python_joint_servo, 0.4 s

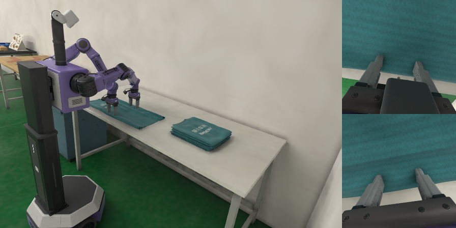R joints 104 -7 34 51 -17 -72 54, 611 -32 22, 0 0 -100, -3 100 0, 68. L joints 131 -15 39 103 -26 -40 80, 384 -37 22, 0 0 -100, 3 -100 0, 67. Torso joints 712. Base. Camera -569 -1343 696, 73 56 -38, 64 -77 9
right.servo_j([1.810, -0.121, 0.601, 0.885, -0.297, -1.254, 0.940])
right.gripper.move(0.068)
left.servo_j([2.291, -0.266, 0.683, 1.806, -0.456, -0.705, 1.405])
left.gripper.move(0.067)
torso.move(0.712)
base.move(0.000, 0.000, 0.000)

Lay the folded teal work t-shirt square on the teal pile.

right.servo_j([1.790, -0.124, 0.598, 0.872, -0.304, -1.245, 0.935])
right.gripper.move(0.069)
left.servo_j([2.244, -0.247, 0.695, 1.794, -0.537, -0.721, 1.467])
left.gripper.move(0.070)
